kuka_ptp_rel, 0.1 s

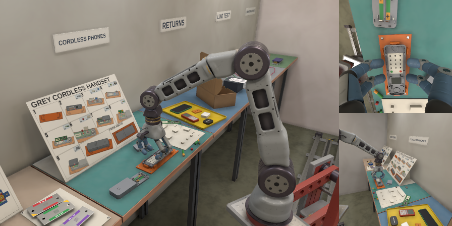R joints 47 14 109 0 58 16, 637 -347 838, -1 2 -100, 44 -90 -2, 43, tips 18 -29 131, 18 30 131, -18 30 130, -18 -29 130. Torso joints 178. Base. Camera 1078 524 1467, -46 -79 -41, -87 50 2

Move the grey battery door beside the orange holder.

PTP_REL {A1 0.63, A2 0.74, A3 -2.03, A4 -0.38, A5 1.64, A6 1.56}
GRIP(52.0)
SET_thumb({thumb_x 0.0, thumb_y -3.0, thumb_z 5.0})
SET_index({index_x 0.0, index_y 4.0, index_z 5.0})
SET_middle({middle_x 0.0, middle_y 3.0, middle_z 4.0})
SET_ring({ring_x 0.0, ring_y -3.0, ring_z 5.0})
